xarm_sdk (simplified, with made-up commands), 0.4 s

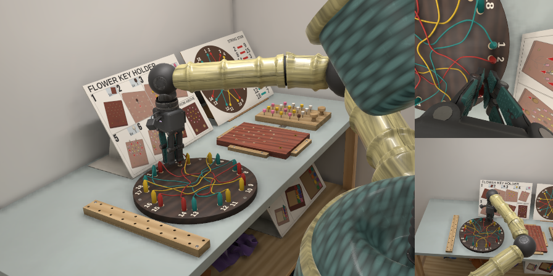R 807 -470 54, -1 0 -100, 96 -27 -1, 11. Camera -7 452 618, 55 -74 -39, -82 -57 -6
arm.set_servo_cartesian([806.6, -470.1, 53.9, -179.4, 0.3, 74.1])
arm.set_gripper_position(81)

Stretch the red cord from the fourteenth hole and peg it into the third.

arm.set_servo_cartesian([806.7, -470.5, 38.0, -179.5, 0.2, 74.2])
arm.set_gripper_position(0)
